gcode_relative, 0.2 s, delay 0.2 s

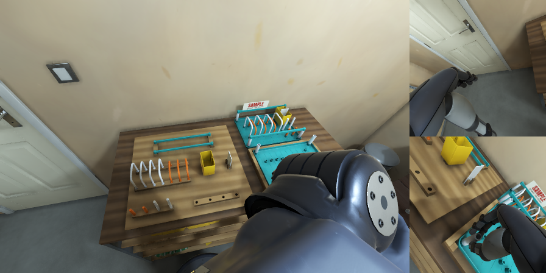R 140 -492 95, 0 -1 -100, 99 -13 0, 9, tips 14 33 125, 25 57 126, 6 58 126, -10 38 63, -21 39 56. L 392 317 430, 0 0 -100, -100 0 0, 96, tips 15 12 123, 21 -106 124, 4 -106 125, -13 -107 122, -28 -104 102. Base. Head -41 49. Camera 109 -52 759, 50 -44 -75, -66 -75 0

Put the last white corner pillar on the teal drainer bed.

T1 G91 G1 X0.0 Y0.0 Z0.0 A0.0 B0.0 C0.0 S7.8
T1 M100 (thumb) -0.7 -3.3 0.8
T1 M100 (index) 0.5 2.1 0.7
T1 M100 (middle) 0.1 1.9 1.2
T1 M100 (ring) 0.1 -0.7 0.0
